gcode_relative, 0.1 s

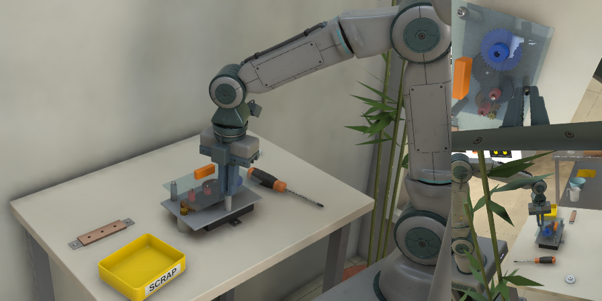R 388 226 947, 0 0 -100, -92 -39 0, 8. Camera -422 875 1617, 68 -54 -49, -61 -79 2

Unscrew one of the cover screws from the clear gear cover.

G91 G1 X0.0 Y0.0 Z0.0 A0.2 B-0.1 C12.1 S0.0
